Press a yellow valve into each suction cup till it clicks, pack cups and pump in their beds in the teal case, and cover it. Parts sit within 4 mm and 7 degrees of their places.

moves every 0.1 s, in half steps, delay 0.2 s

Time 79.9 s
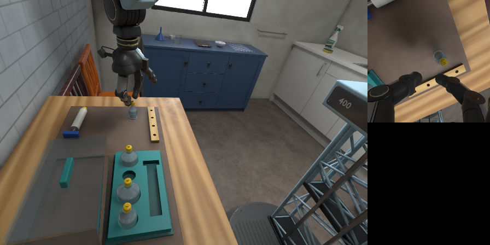C536 R466589405503600507530492595025t500475676i530625657m500523678r470624657e534459333

R497506512
hold
hold
R502500499502500499500
hold
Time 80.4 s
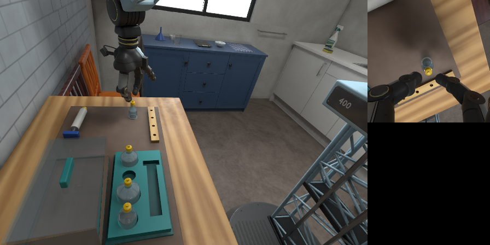C536 R465591411503600507530492595025t500475676i530625657m500523678r470624657e533461336

hold
R502516504
R504530505
R504536503
R501532502
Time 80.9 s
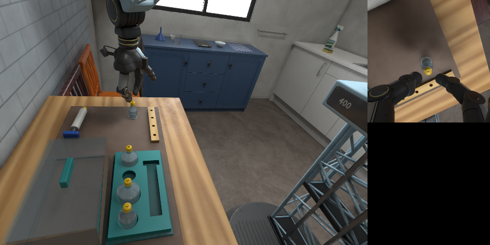C536 R465593411503600508530491595025t500475676i530625657m500523678r470624657e532463336

R500524500
R500518500t500502500m500498500
R500510500t500505500m500494500
Rt500505500
R500500500t500505500m500494500
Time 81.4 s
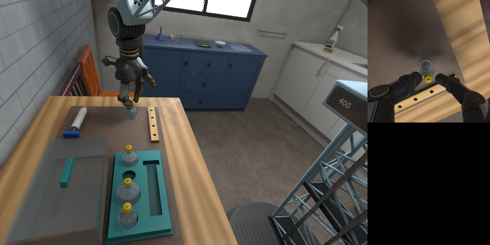C536 R465600411503600508530491595023t500476676i530625657m500522678r470624657e530466337

Rt500505500m500494500
Rt500501499m500498499
Rt500508497i500497503m500487495r500497503
Rt500515493i500493506m500476488r500494505
Rt500521491m500469484r500493506
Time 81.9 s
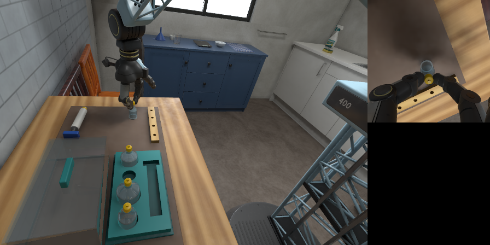C536 R465600411503600508530491595013t500480676i530625657m500516678r470624657e530466337

Ri500492506r500492506
R500488500i500492506r500492506
R501476497t500520491i500492506r500492506
R505466482i500492505r500492505
R508460461500502500500i500492505r500492505
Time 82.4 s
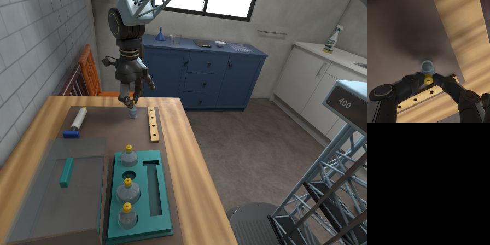C536 R465598411503600508530491595010t500482675i530613666m500515677r470613666e531464337

R511452438i500492505r500492505e527460445
R516448420i500492505r500492505e534456436
R516448411i500492504r500492505e539454433
R517452408e540458435
R517456408e541462437
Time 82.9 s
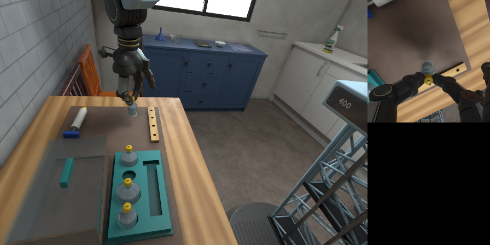C536 R468587397503600508531491595010t500482675i530603673m500515677r470602673e537456327

R519460407i500496502e544464438
R519464405e545468439
R516468402e544472442
R518476401e544478442
R518484401e542484443
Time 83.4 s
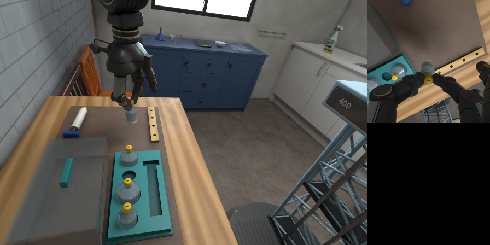C536 R473575369502600509531491595010t500482675i530595676m500515677r470598675e551443306

R519498398e538492445
R518512401e533498447
R517536413e520512453
R514556427e506526460
R508566450e492532473
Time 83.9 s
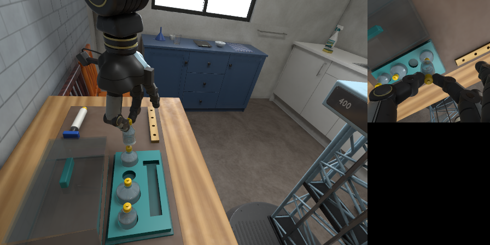C536 R478576343503600509531491595010t500482675i530595677m500515677r470598675e560442292

R505562473e485532487
R502548490e485524496
R502532499e488516499
R500514500498498501500e494506501
Re499500503
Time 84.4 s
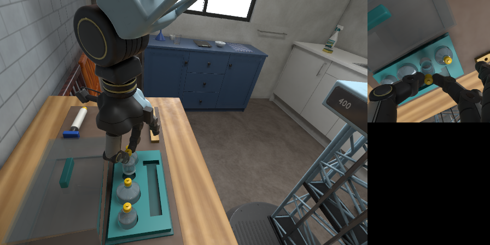C536 R479591335503600509531491595010t500482675i530595677m500515677r470598676e557449287

hold
hold
hold
R500508500499502503500
R501516502497502504500
R501518502497500504500
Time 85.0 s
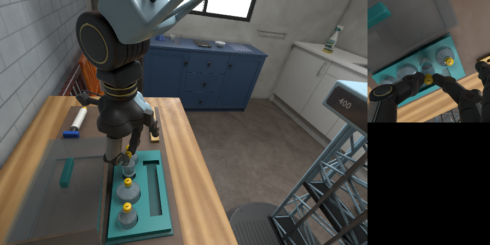C536 R479592335502600508531492595010t500482675i530595677m500515677r470598676e557449288

R501512502
R502510499
R499510498
R500510500
R500508500
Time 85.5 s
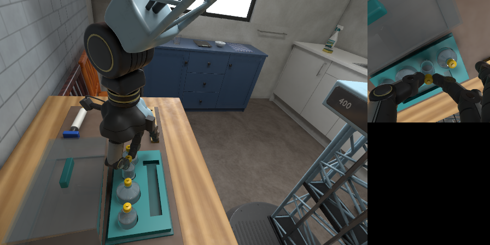C536 R479596335501600506531494595010t500482675i530595677m500515677r470598676e555450289

hold
hold
hold
R501508502
R501514502t500515494m500477490
R500512500t500505498m500492497
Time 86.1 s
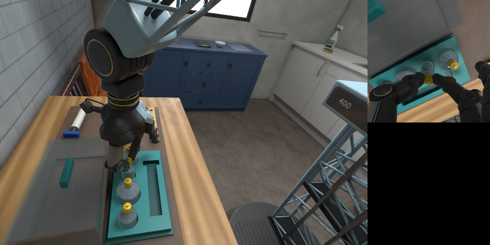C536 R479597335501600507531494595010t500482675i530595677m500515677r470598676e555451289

R500506500t500499500m500501500
hold
Rt500499500
Rt500499500m500500499
Rt500497500m500502500
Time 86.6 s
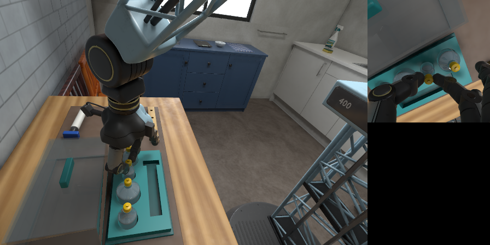C536 R479599335501600507531494595014t500480676i530595677m500517678r470598676e554452289

Rt500494500i500510495m500506500r500509495
R500500500t500494500i500517491m500507500r500515491
Rt500498500i500521487m500503500r500516490
Rt500497500i500519487m500503500r500514490
Rt500495500m500505500r500512490
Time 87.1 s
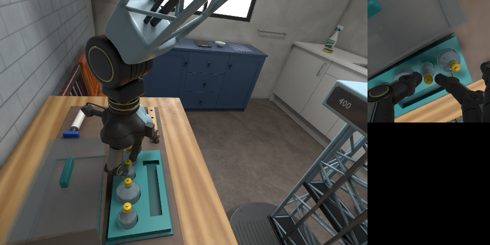C536 R479599335501600507531494595026t500474676i530609669m500523678r470610668e554452289

Ri500509493r500510492
Rr500507494
Ri500503497
R500498500r500502499
R500490500
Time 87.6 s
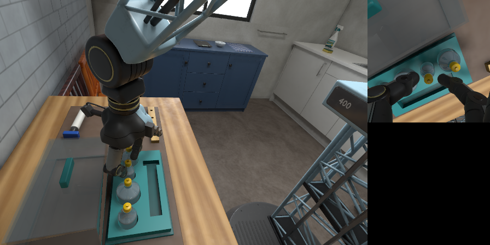C536 R479599335501600507531494595035t500470676i530623659m500528678r470623658e554452289

R500478500i500504497
R491466509500492500500
R477460522500482500500i500503497
R454464544498466501500
R433472560497448499500
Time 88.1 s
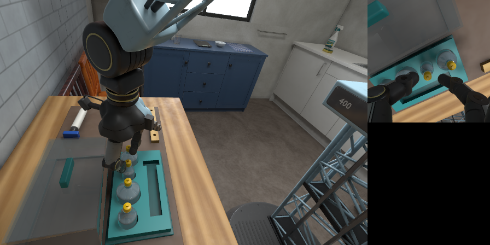C536 R477593337500600507525494597035t500469676i530625657m500528678r470624658e555449291

R422480570497434499500e452506582
R421488572497424499500e449512590
R422494570496418500500e449516599
R420498570496414500500
R420504570496412497500
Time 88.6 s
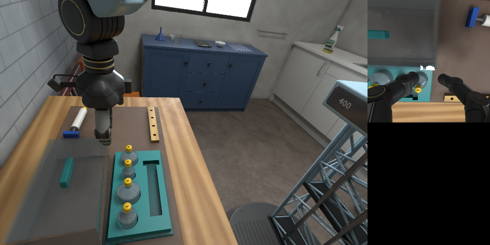C536 R457588355499600503463497593035t500469676i530625657m500528678r470623658e543450313

R421506568496412497500
R421510568497414499500
R422514570497416499500
R423522567499422498500
R425530566499430498500e461598578
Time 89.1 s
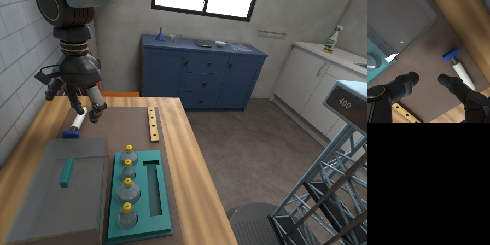C536 R438589372501600500410501544035t500469676i530625657m500528678r470623658e533460335

R435536555499442498500
R450540543500456500500
R466538527501472502500
R483532515501486502500
R495520503
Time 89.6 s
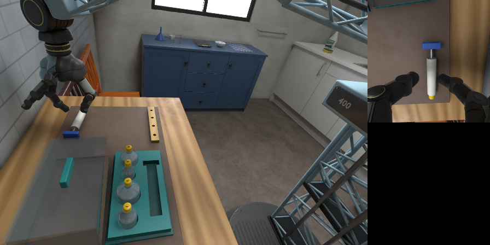C536 R422598387503600500401503490035t500469676i530625657m500528678r470623658e524485356

R499508498
R499500498
hold
hold
hold
R501514502
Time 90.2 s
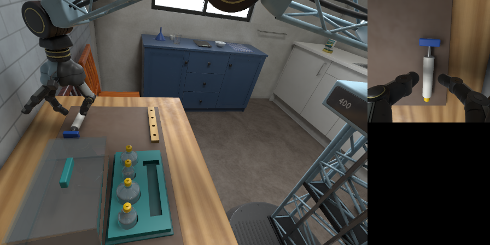C536 R420602388503600500401503487035t500469676i530625657m500528678r470623658e523491358

R502532504500498500500
R502540504
R501536502
R500530500
R500524500t500502500m500499500
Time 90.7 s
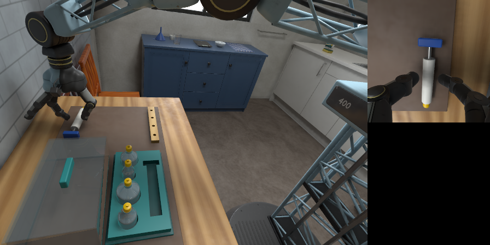C536 R421609388503600500401503486035t500469676i530625657m500528678r470623658e522496359

R501516502t500505500m500496500
R500508500
R500502500t500505500m500496500
Rt500505500m500496500
Rt500505500m500496500
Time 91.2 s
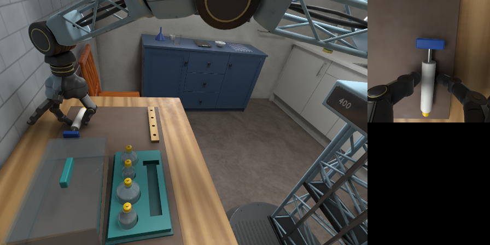C536 R421613388503600500401503486027t500474676i530625657m500524678r470623658e522499359

Rt500505500m500496500
Rt500501500m500499500
Rt500505498i500497503m500492497r500499500
R500498500t500510496i500493506m500484494r500496503
R500488500t500514494m500478491r500492506
R504474498500502500500t500513495i500492506r500493506
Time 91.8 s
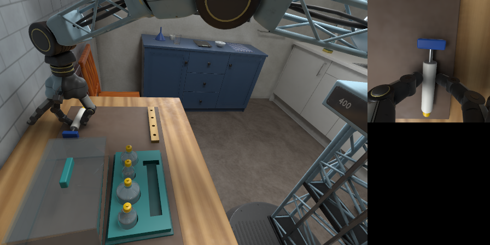C536 R421613388503600500401503486021t500477676i530624658m500522678r470621660e522499359

R515458489500512500500t500513495i500492506r500495504
R532450478500526500500i500492506r500497502
R549444464500544500500i500492505
R566446452500560500500i500492505r500497502e526392433
R574450446500572500500i500492505r500497502e532398421
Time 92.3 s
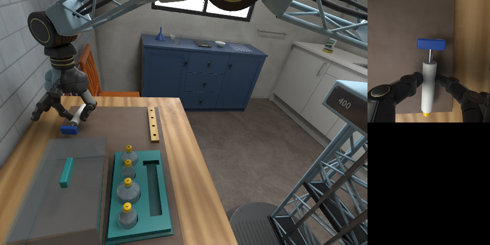C536 R425604385502600500400502500019t500478675i530612667m500521677r470610669e525482353

R578454444499580498500i500492505r500497502e538408420
R577458447499584498500i500492505r500498501
R576464449499586498500
R573470448499586498500
R570474447499586498500i500499500r500497501
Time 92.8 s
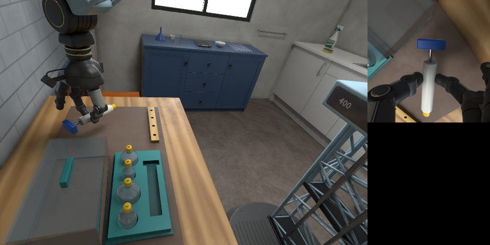C536 R442592372501600498419502559019t500478675i530601674m500521677r470606671e533461336

R569476450498588496500e541462423
R569478450499588498500m500479492r500496502
R568482448501586497500i500498501r500494503
R571488449501586497500
R573492448499586498500
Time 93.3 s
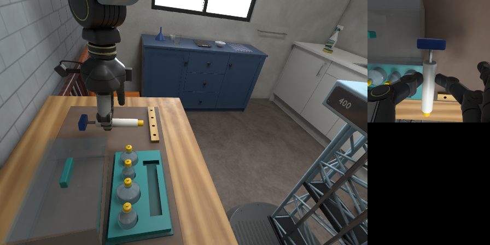C536 R463585357499600497496503600019t500478675i530598675m500520677r470602673e547445313

R576498445499586498500i500498501r500496501
R578506441499586498500e550492419
R580518440499584498500e550502417
R576538445499578498500
R567556453501572497500
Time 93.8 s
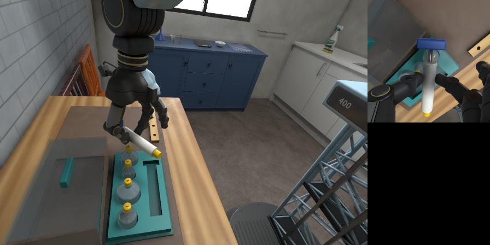C536 R484584342498600498570503571019t500478675i530596676m500520677r470595676e561441292

R546564470501558497500
R526564481500542500500
R512552492500526500500
R505534497500512500500
R501516497500504500500
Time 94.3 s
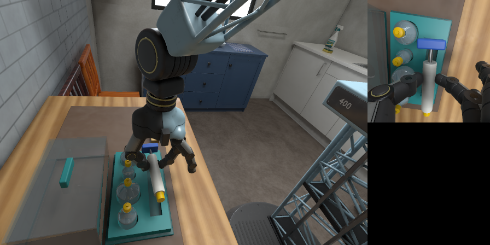C536 R496599333497600499597503524019t500478675i530595676m500520677r470595676e562449282

hold
hold
hold
R496512502499500498500
R494522501
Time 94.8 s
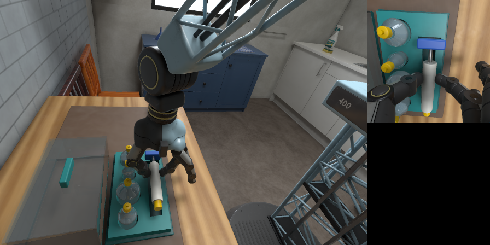C536 R497602333498600500598502521019t500478675i530595676m500520677r470595676e561450281

R496520500e488518499
R497508499e496510497
R500502500e499504498
R500500500500498500500
R500500500
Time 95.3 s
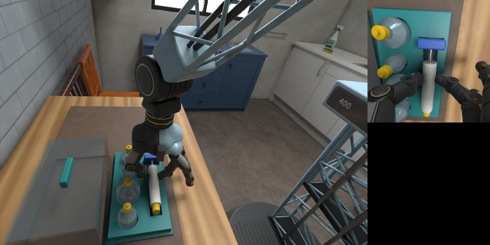C536 R496606333498600499598502521019t500478675i530595676m500520677r470595676e559454281

hold
hold
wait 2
R500504500
R500508500
R501508502
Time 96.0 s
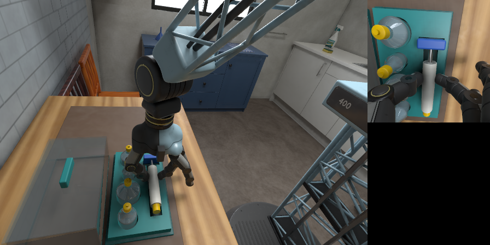C536 R496607333498600499598502522019t500478675i530595676m500520677r470595676e559454281

R501508502
hold
hold
hold
Rt500510496m500484494
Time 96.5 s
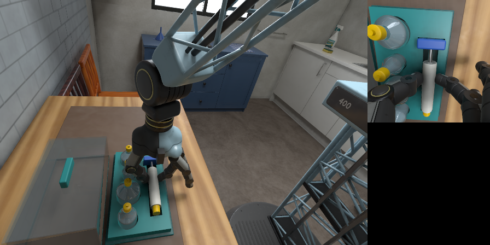C536 R496608333499600499598502522019t500478675i530595676m500520677r470595676e558455281

Rt500503499m500495498
Rt500499500m500501500
hold
Rt500499500m500501500
Rm500501500
Rt500497500i500502499m500503500r500502499
hold
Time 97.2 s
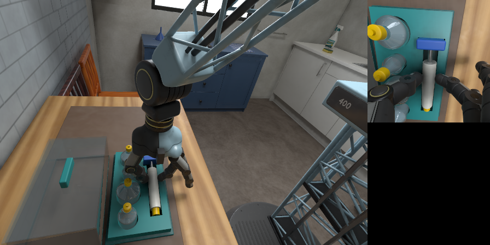C536 R496608333498600499598502522023t500476675i530595676m500522677r470595676e558455281

Rm500503500
hold
Rm500502500
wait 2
Rt500503500i500528481m500498501r500528482
Rt500504500m500497501
hold
